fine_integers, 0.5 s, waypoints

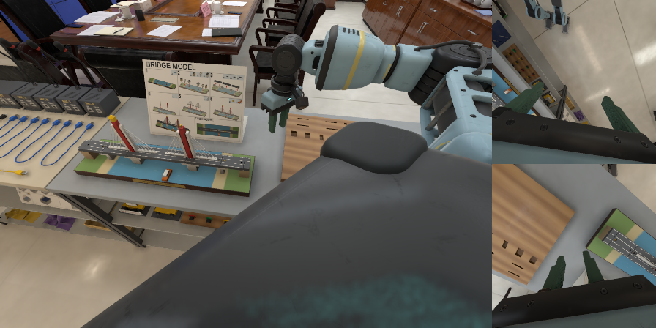R 436 -416 999, 0 0 -100, 1 100 0, 34. L 358 304 1180, 0 0 -100, 0 100 0, 110. Base. Head -38 51. Camera 123 -47 1393, 50 -39 -78, -61 -79 0
43632,-41587,99928,-154,-31389,-65,3375,35793,30375,118005,-37,31410,23,11000,0,0,0,-6615,8911

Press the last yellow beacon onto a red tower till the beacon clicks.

37809,-60944,97117,5799,-30890,-26,3375,35789,30369,117996,-37,31412,37,11000,-1,-6,0,-6609,8911
